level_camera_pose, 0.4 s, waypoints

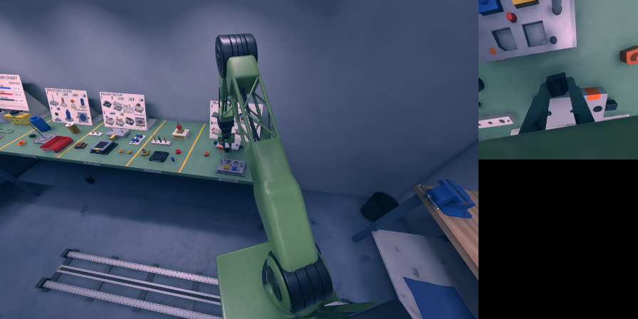R -85 785 852, 0 100 0, -100 0 9, 31. Base. Camera 858, 0 72 69, 100 0 0
R479696463500600500400500509031 B500500500

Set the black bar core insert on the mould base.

R481684447500600500401500517000
